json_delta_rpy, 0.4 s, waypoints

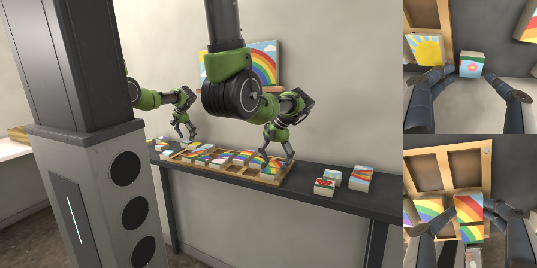R 429 -216 39, -1 0 -100, -1 -100 0, 45, tips 0 -32 145, 12 30 146, -12 30 146. L 528 283 59, 19 -1 -98, 4 100 0, 54, tips 0 36 145, 12 -35 147, -12 -34 146. Base. Camera -329 -454 408, 77 57 -29, 57 -82 -10

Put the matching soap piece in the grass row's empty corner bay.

{"right": {"position": {"x": -0.1, "y": -0.1, "z": -0.4}, "rotation": {"roll": 0.1, "pitch": 0.0, "yaw": 0.0}, "grip": 0.24, "thumb": {"thumb_x": 0.0, "thumb_y": 12.1, "thumb_z": -2.6}, "index": {"index_x": 0.0, "index_y": -10.0, "index_z": -1.9}, "middle": {"middle_x": 0.0, "middle_y": -10.2, "middle_z": -2.2}}, "left": {"position": {"x": -5.4, "y": 1.2, "z": -28.6}, "rotation": {"roll": 0.0, "pitch": 2.1, "yaw": 0.0}, "thumb": {"thumb_x": 0.0, "thumb_y": 0.4, "thumb_z": 0.1}, "index": {"index_x": 0.0, "index_y": -0.2, "index_z": 0.2}, "middle": {"middle_x": 0.0, "middle_y": 0.3, "middle_z": 0.0}}, "base": {"forward": 0.1, "left": 0.0, "turn_left": 0.0}}
